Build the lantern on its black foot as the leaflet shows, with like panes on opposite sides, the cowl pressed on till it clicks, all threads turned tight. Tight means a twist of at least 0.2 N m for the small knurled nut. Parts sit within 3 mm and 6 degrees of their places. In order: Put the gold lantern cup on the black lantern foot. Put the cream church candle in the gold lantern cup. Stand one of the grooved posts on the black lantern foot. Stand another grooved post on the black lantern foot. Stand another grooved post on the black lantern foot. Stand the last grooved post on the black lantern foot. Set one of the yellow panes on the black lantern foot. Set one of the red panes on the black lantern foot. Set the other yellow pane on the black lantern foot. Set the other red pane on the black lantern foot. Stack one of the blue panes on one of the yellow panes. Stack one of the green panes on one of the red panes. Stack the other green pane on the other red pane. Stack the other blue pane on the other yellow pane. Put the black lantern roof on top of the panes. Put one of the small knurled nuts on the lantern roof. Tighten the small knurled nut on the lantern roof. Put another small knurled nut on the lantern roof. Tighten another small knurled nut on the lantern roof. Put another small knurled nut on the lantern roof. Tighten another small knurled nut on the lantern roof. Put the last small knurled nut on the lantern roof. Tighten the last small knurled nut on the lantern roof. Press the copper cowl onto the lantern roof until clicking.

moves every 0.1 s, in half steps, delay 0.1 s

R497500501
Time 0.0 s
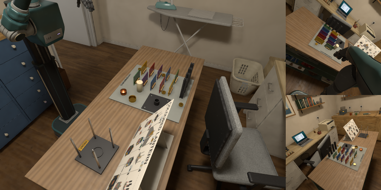C544 R413584539500600501588500453096t515488623i521606624m504606625r487607622l472604602e388526469

hold
Ri501500500r500489501l500498501
Ri502500500m501500500r500458494l502476507
Rm502500500r502436467l506446496
Rm502500500r503447447l507438468
Ri501500500r502475452l504461454
Rl501487464
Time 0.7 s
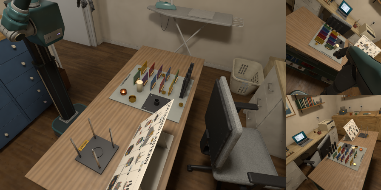C544 R413584539500600501588500453096t515488623i523606624m506606625r489543593l477552599e388526469

Rl501500483
Ri500498501r500500498l501500495
R498492499t500506501i500491501m500494500l501500496
R499480497t500511501i500486501m500488500e503502495
R510490483t500511501i500488500m500488500e496498480
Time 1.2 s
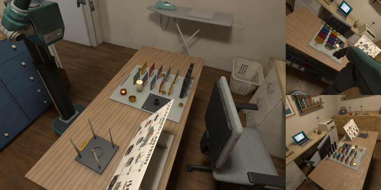C544 R413583539500600501588500453096t515489623i524603625m506605625r490540567l479539561e388526468

R530520457t500512500i500491499m500488500e480484464
R545548435t500506500i500496500m500495500e461470452
R553562421t500506500m500495500e466478450
R555568418t500505500i500497500r500501499e496504443
R558572417t500511500i500494500m500495499r500501498l500501498e528534433
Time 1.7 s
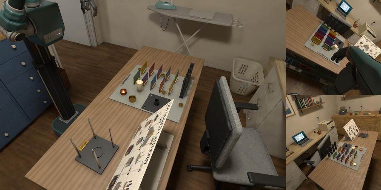C544 R422590527500600501588500453071t515504624i523588625m506590625r490540566l479539559e383522459

R559572418t500503500i500499500m500499500r500501500l501500500e544552426
R559572419t500498500i500502500r500500501l500500501e548566423
R558572421r500500501
R558572421
R558572421
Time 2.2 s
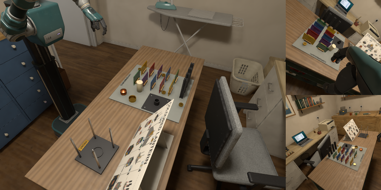C544 R438610504500600501588501453065t515507624i523587625m506588625r490540566l479539560e392536440

R558572421
R559572419e507550448
R560572420e505548453
R560570420501500498500e504552455
R560570420e505554458
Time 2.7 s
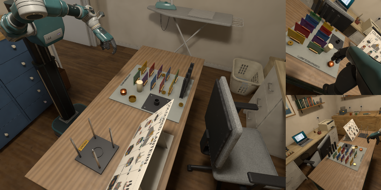C544 R454630481499600500588501453066t515506624i523587625m506588625r490540566l478539560e395549426

R560570420e505574452
R562570421e506584454
R563572419e504574464
R563572419e504562478
R562572421e505558485
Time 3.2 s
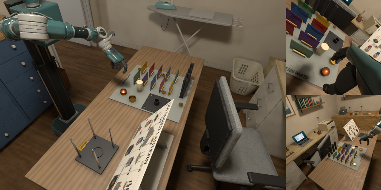C544 R471649459499600500589501454066t515506624i523587625m506588625r490540566l478539560e396567414

R562570421e509562491
R557568428e512556499
R547564438
R532552460
R517538484
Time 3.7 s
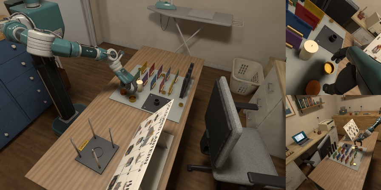C544 R485669438499600500589501454066t515506624i523587625m506588625r490540566l478539560e399582412

R504522500
R500508504
hold
hold
hold
hold
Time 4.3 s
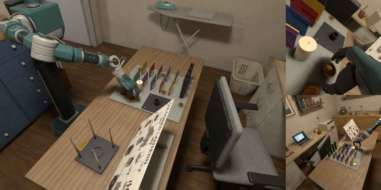C544 R487674435500600500589500454066t515506624i523587625m506588625r490540566l478539560e399587413

hold
R500496504
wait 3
R504500497
R508502493
R511504490499502502500
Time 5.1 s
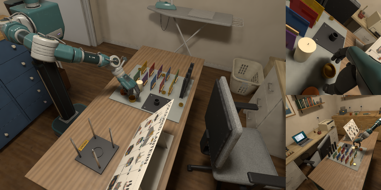C544 R488674435500600500589499454066t515506624i523587625m506588625r490540566l478539560e400587413

R509504491
R504502495498500499500
hold
hold
hold
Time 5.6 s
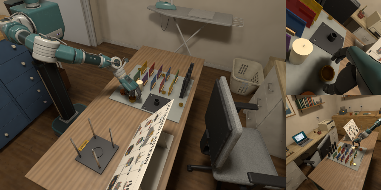C544 R490675433500600499588499453066t515506624i523587625m506588625r490540566l478539560e400588414

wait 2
R501510503t500506500i500495500m500495500
R501522503
R501530503i500495500m500495500
R499526502t500504500i500495500m500495500e500536500
R498516504t500504500i500495500m500495500
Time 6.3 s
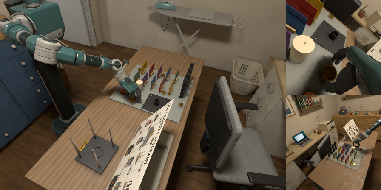C544 R490680433500600499588499453056t515512624i523582625m506583625r490540566l478539560e401593414

Rt500504500i500495500m500495500
Rt500504500i500495500m500495500
Rt500504500i500495500m500495500
Rt500504500i500495500m500495500
Rt499500500i501500500m500499500
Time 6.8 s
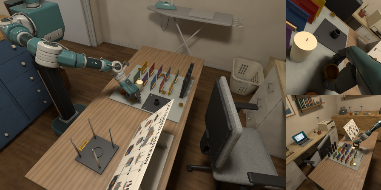C544 R490681433500600499588499453045t515516624i523576625m506576626r490540566l478539560e401595414

Rt500508499i500497500m500497499r500500499l501500499
Rt501517497i499493499m500493498r500500497l501500497
Rt502522495i499490498m500490497
Rr500500497
Rt502522495i499488497m500487496r500500497l501500497
Ri498488498
Rr500497500
Rm500488497r500497500
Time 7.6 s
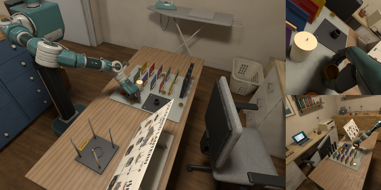C544 R490681433500600499588499453040t515519624i524574625m506575625r490540561l479539555e401595414

Rr500498501
Rr500498501
Rr500498502
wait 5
R499486502
R498472499
R493448488
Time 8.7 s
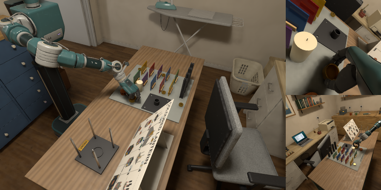C544 R490680433500600499588499453040t515519624i524574625m506575625r490535564l480539555e400594414

R483434470
R472432442e464454460
R462442417
R458446402
R457448400
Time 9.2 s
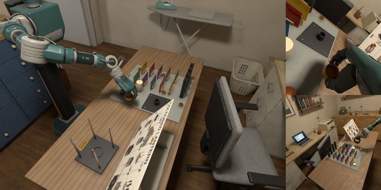C544 R485666421500600499588499453040t515519624i524574626m506575625r490535564l480539555e391584404

R456450401e435472455
R455452401499502502500
R455450401
R455450399
R457450400e441490474
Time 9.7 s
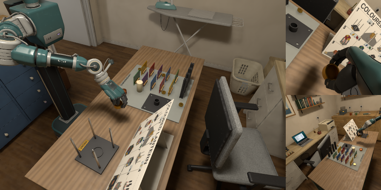C544 R473653393500600499588500452040t515519624i524574626m506575625r490535564l480539555e373578392

R457450400e448490479
R456448401500500500500e449494482
R455450399e457504484
R455450399e464506487
R456454401e473504491
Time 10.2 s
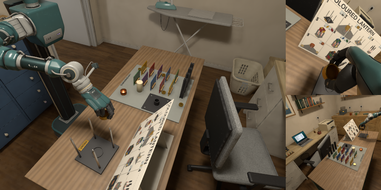C544 R461640365500600499588500452040t515519624i524574626m506575625r490535564l480539555e358576386

R463466416e483508494
R468484432e491514496
R481504462e499514497
R493518488e503514499
Re507510499
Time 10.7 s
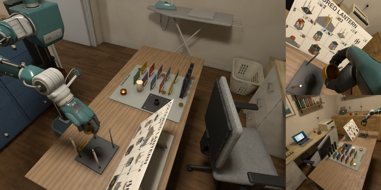C544 R452634344499600499588500452040t515519624i524574626m506575625r490535564l480539555e353578384

R500504504500502500500
hold
R497498505
hold
R498498504
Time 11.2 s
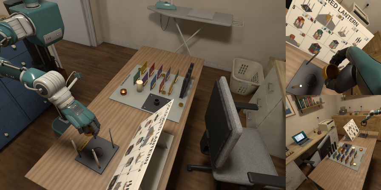C544 R452636344499600499587500451040t515519624i524574626m506575625r490535564l480539555e353579384

R498506504502500501500
R498518504
R498542504503500499500
R498564504
R498582504e515530501
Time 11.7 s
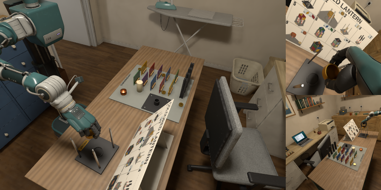C544 R452642344499600501587501451040t515519624i524574626m506575625r490535564l480539555e354581384

R498588504
R500588504
R498588504
R498584504
R498574504
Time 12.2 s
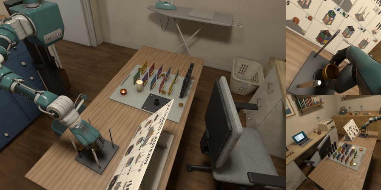C544 R452666344499600501587501452040t515519624i524574626m506575625r490535564l480539555e357590384

R497554505
R497532505
R498512504
hold
hold
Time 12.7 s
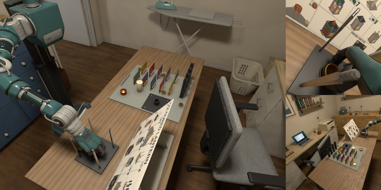C544 R452677344499600501588501452040t515519624i524574626m506575625r490535564l480539555e360598386

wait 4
R497496505
Re506500501
hold
hold
R500504504499500502500
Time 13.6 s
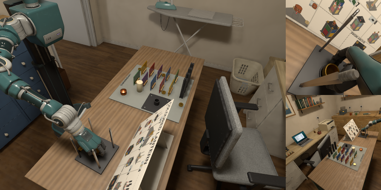C544 R452677344500600501588501452040t515519624i524574626m506575625r490535564l480539555e360597386

R501508503
R500512504501500503500
R498510504
R496506503
hold
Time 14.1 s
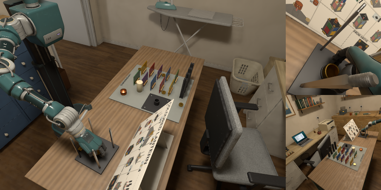C544 R452680344498600501587503452040t515519624i524573626m506575625r490535564l480539555e362599386

hold
Rt501511498i499494499m500494499r500499501
R498498504t500499500i500499500m500499500r500500501
R498496504i500501500m500501500r500501500
R498494504t500499500i500502500m500502500r500501499
R497482505t500499500i500503500m500503500
R497466505t500498500i500503500m500503500
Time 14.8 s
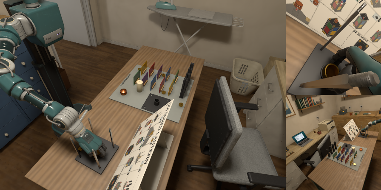C544 R452680344498600501588503452045t515516624i524575626m506577626r491536564l480539555e362599386

R498440504t500492500i500508500m500507500r500501501l500500502
R498416504t500494500r500502500l499500503e487456494
R500392504
R500378504r500502500l499500503
R499372506l500500502
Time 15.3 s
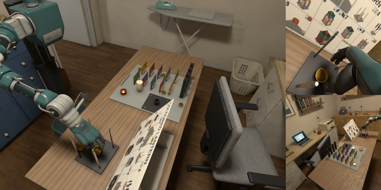C544 R452659344498600501587502451059t515510624i524583626m506584626r491538564l479539557e358589385

R502372510497500501500r500501501e492448503
R510382529r500501501e499450506
R521398557e506454510
R534438585e514466511
R542478607r499501501e527474513
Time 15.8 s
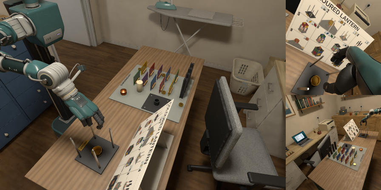C544 R456629352498600500587502451059t515510624i524584626m506584626r491539565l479539559e355575385

R547510616500498500500e535484515
R547526616e541492515
R547534616e550496520
R547534616e555498524
R545532615498500499500e560498529
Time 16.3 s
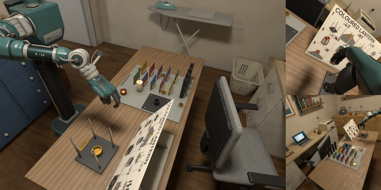C544 R469634382498600500588502452059t515510624i524584626m506584626r490540566l479539559e364570389

R545532615e564502533
R547532616e570508538
R547532614e572512544
R547532614e571512550
R547532614499498497500e572512557
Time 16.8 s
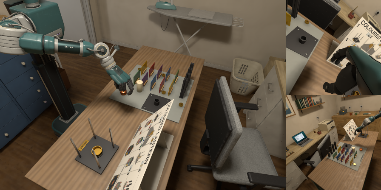C544 R482643412499600499588501452059t515510624i524584626m506584626r490540566l479539559e382571399

R545532615
R546532613
R546532613e570526576
R547534611
R539534599
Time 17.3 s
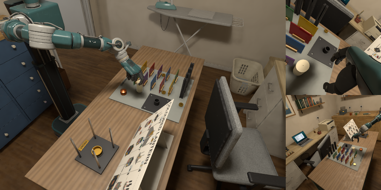C544 R495652441499600499588500453059t515510624i524584626m506584626r490540566l479539559e400575416

R530536581
R517534548
R506530520
R501516503
hold
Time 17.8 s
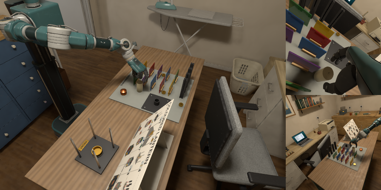C544 R501661456499600499588500453059t515510624i524584626m506584626r490540566l479539559e410584430

R497500501
hold
Rt500503500i500498500m500497500
R498506499t500505500i500495500m500495500
R498516499498500499500t500505500m500495500e502506505
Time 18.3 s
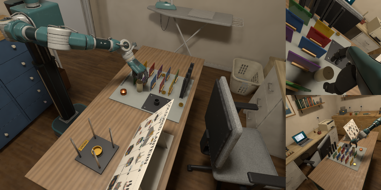C544 R501661455500600499588500453057t515511624i524583626m506583626r490540566l479539559e410584430

R498528499t500505500i500495500m500495500
R499534502t500504500i500495500m500494500
R498530504t500504500i500495500m500494500e499538497
R498522504t500504500i500494500m500494500e498534495
R497512501t500504500i500494500m500494500
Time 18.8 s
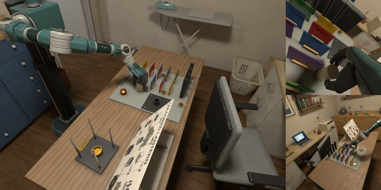C544 R501668455500600498588499453042t515517624i524575626m506574626r490540566l479539559e410589430

Rt499504500i500494500m500494500
Rt499504500i500494500m500499500
Rt500499500i500494500
Rt501506499i499497499m500496498
Rt501512498i499495498m500492497r500500497l500500498
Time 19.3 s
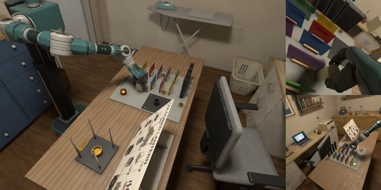C544 R501669455500600498588499453036t515519625i524568626m506571626r490540566l479539559e410591430

Rt501512498i499497498m500494498l501500497
Rt501512498i499495499
Rt501513498m500494499r500500497l501501497
hold
Rt501512498r500500497l500500498
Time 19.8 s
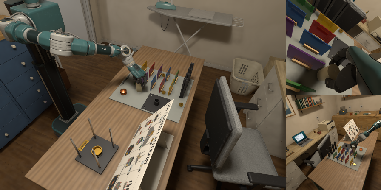C544 R501669455500600498588499453033t515521624i523569626m506569625r490540562l479540556e410591430

Rm500493498r500501497l500500498
R497500501
R498502499
Rr500501498l500501498
hold
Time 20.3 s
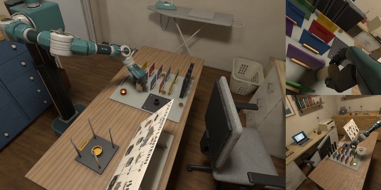C544 R501670455500600498588499453033t516521624i523569626m506569626r490540559l478540553e410591430

Rt500513497i500493498r500501498
Rt500514497i499492498m500492497r500501499l500501499
Rr500499503
Ri499493498
hold
Rr500499502
Rr500498501
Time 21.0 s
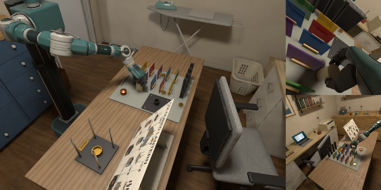C544 R501670455500600498588499453033t516521624i524568625m506569625r490540560l478542551e410591430

Rm500493498r500498501
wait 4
R497488501
R495474496
R487460472
R471456444
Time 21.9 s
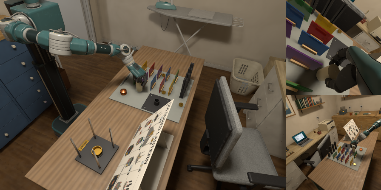C544 R501667454500600498588499453033t516521624i524568625m506569625r490538561l478542551e410590429

R461454415e454464429
R453458400e443462424
R452460393e438468426
R451462394e435476431
R453460395e433480437
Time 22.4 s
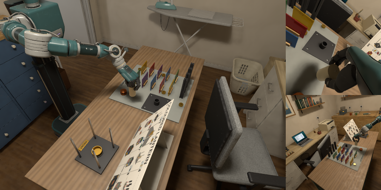C544 R489656428500600498588499453033t516521624i524568625m506569625r490538561l478542551e397580411

R453460395e430484442
R453460395e431486449
R453460395e433490455
R451462394e433494459
R453460395e437496465
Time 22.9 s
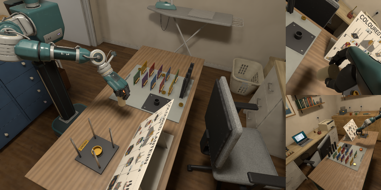C544 R477646399500600499588499453033t516521624i524568625m506569625r490538561l478542551e378575395

R453462395e440496471
R453460395499502502500e442496477
R451460394e448502479
R453462395e455506483
R453468395e460512485
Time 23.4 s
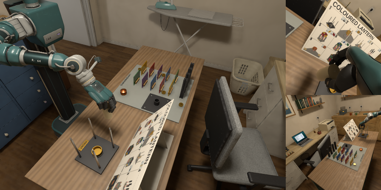C544 R464636370499600499588500452033t515521624i524568625m506569625r490538561l478542551e361574387

R454480398e472512489
R457510409
R466544424
R477574451
R489586477
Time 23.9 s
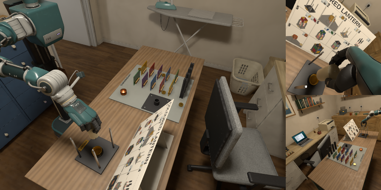C544 R453639345499600499588500452033t515521624i524568625m506569625r490538561l478542551e354579384

R494588495
R496582503e510534503
R497560505e514524502
R500538504e512518503
R498516504
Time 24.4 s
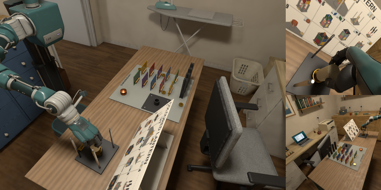C544 R452659343499600498588500452033t515521624i524568625m506569625r490538561l478542551e356588384

R498502504
hold
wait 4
R499496506
hold
hold
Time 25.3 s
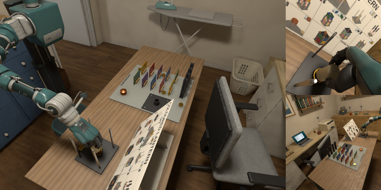C544 R452661344499600498588500452033t515521624i524568625m506569625r490538561l478542551e356589384

hold
R499504502500502500500
R501510503499502502500
R501514503500500504500
R500516504
R500518504499500502500
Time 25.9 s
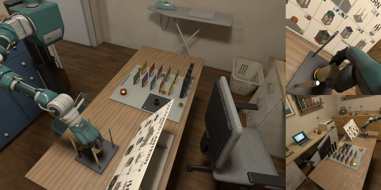C544 R452663343497600498587502451033t515521624i524568625m506569625r490538561l478542551e358590385

R500520504
R498520504
R498516504
hold
hold
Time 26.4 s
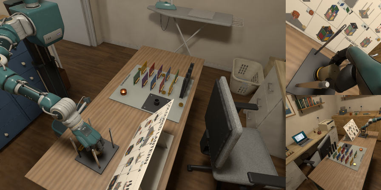C544 R452668343496600498587502452033t515521624i524568625m506569625r490538561l478542551e359593385

Rt500511498i499495499m500495498r500499501
Rt500504500i500498500m500498500
R498498504t500499500i500501500m500501500r500501500
R498494504t500499500i500501500m500501500r500501499
R498484504t500498500i500502500m500502500
R498468504t500498500i500502500m500502500
R498440504t500495500i500507500m500507500r500500501l500499501e494474499
